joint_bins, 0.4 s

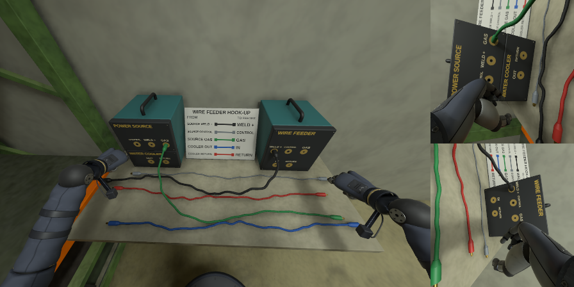R joints -30 45 33 122 51 -48 -43, 438 -485 131, 43 -44 -79, 81 57 13, 23, tips 16 20 124, 16 73 126, 6 44 74, -10 40 66, -21 39 59. L joints 1 37 10 116 31 -60 -36, 544 420 144, 45 46 -77, -82 55 -14, 19, tips 15 -23 124, 15 -70 125, 7 -43 74, -10 -40 66, -22 -40 59. Torso joints 718. Base. Head 0 42. Camera 134 0 636, 74 0 -67, 0 -100 0

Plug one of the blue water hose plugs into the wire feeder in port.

124 85 125 144 45 109 162 62 128 128 128 128 128 128 128 128 128 128 128 128 128 128 128 128 100 118 123 46 110 164 49 128 128 128 128 128 128 128 128 128 128 128 128 128 128 128 128 128 128 128 128 128
